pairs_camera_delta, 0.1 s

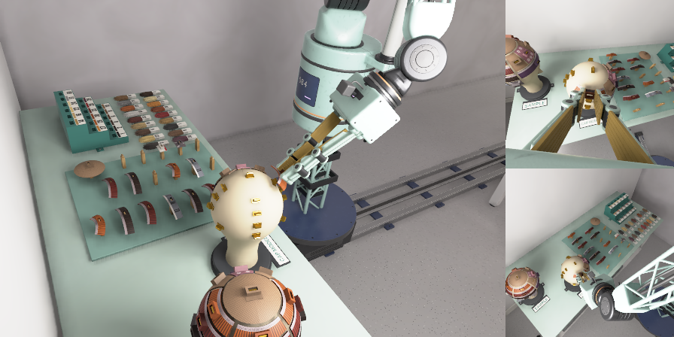R 83 2 853, -71 63 31, -19 -59 78, 22. Camera 788, 8 -80 -59

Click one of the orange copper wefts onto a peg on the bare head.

position x=-4 y=+3 z=+3 rotation rx=+0.0 ry=+0.1 rz=+0.0 grip=-22
